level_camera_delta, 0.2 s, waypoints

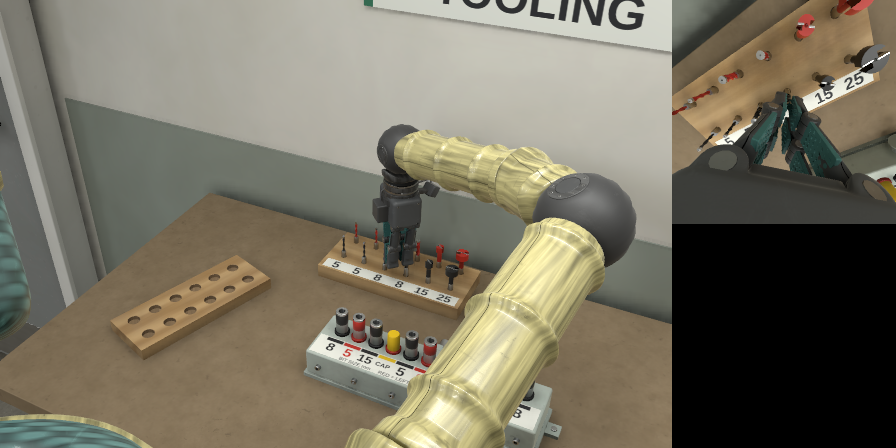R 104 863 1159, 0 100 0, 27 0 -96, 6. Base. Camera 942, -1 56 83, 100 2 0

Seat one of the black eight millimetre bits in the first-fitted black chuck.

R501471499500500500494 B500500500
